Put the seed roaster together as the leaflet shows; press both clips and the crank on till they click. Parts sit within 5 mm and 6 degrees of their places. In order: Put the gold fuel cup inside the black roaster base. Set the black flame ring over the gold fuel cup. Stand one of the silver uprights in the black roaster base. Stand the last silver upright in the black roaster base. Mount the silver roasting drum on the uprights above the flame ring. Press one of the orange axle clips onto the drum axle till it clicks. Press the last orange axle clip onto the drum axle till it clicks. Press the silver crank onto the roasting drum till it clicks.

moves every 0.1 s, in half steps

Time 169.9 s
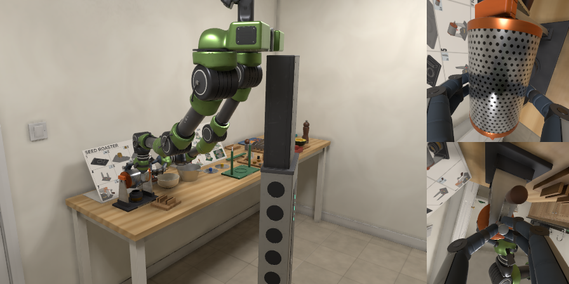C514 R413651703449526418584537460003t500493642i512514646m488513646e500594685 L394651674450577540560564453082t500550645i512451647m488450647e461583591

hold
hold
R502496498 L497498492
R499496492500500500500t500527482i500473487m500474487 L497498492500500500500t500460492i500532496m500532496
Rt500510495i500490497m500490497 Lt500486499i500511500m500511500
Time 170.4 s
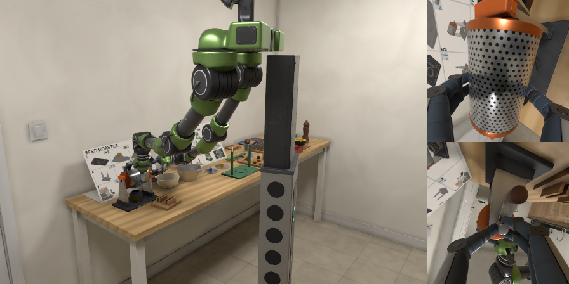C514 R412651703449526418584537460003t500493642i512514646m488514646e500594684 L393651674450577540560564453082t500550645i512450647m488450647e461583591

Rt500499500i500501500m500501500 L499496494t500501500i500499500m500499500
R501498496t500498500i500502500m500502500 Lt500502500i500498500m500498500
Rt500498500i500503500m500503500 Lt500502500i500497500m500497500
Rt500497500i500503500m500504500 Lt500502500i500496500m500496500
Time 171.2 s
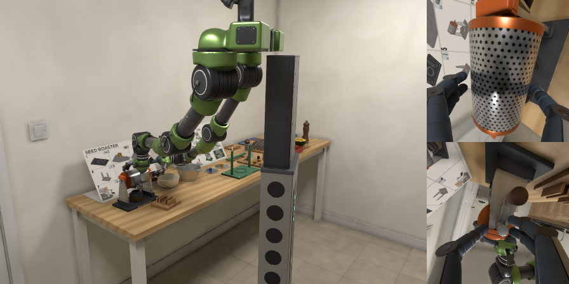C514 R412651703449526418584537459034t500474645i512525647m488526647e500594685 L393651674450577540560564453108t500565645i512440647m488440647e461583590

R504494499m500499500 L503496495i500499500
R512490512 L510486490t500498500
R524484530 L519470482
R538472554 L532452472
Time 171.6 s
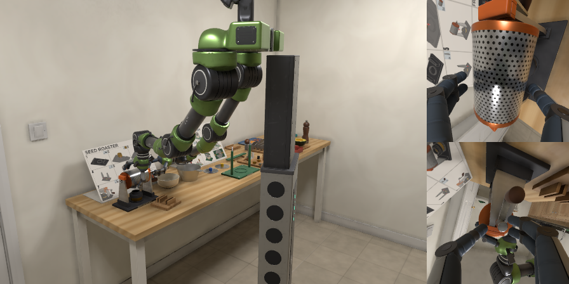C514 R414650706449526418584537459034t500474645i512525647m488525646e500593686 L395648672450577540560564452106t500562645i512439647m488440647e462585589

R549458571 L541438467
R552438576 L544428464
R549426571 L541424468
R538428556 L530430474
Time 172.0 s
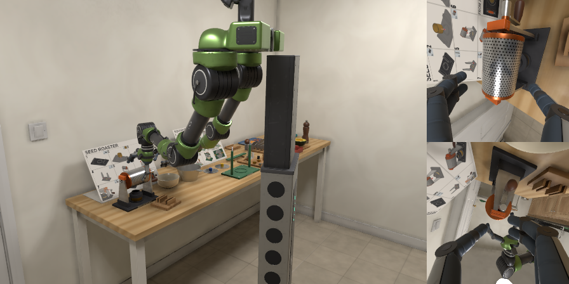C514 R422640719449526418584537459034t500474645i512525647m488525646e504592690 L402636667450577540560564453106t500562645i512439647m488440647e468592583

R529442538 L519444482
R516464520 L508464490
hold
R502492500
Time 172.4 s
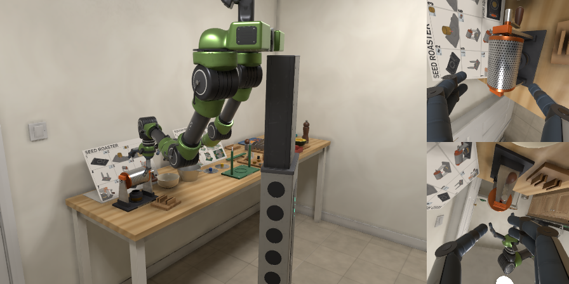C514 R425634723449526418584537459034t500474645i512525647m488525646e507592691 L403630666450577540560564452106t500562645i512439647m488440647e469593582

hold
hold
hold
hold
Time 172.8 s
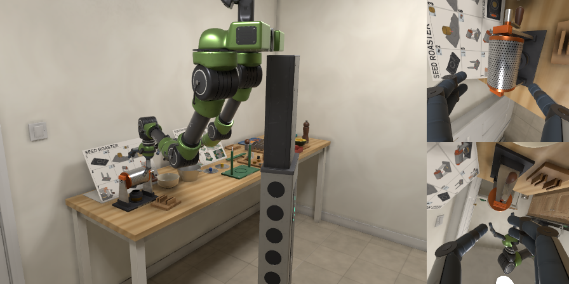C514 R425634723449526418584537459034t500474645i512525647m488525646e507592691 L403630666450577540560564452106t500562645i512439647m488440647e469593582

hold
L501500496
hold
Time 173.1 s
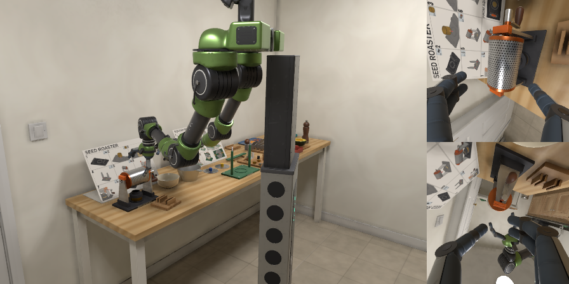C514 R425634723449526418584537459034t500474645i512525647m488525646e507592691 L403631666450577540560564452106t500562645i512439647m488440647e469593582

L501500496
hold
hold
hold
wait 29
done
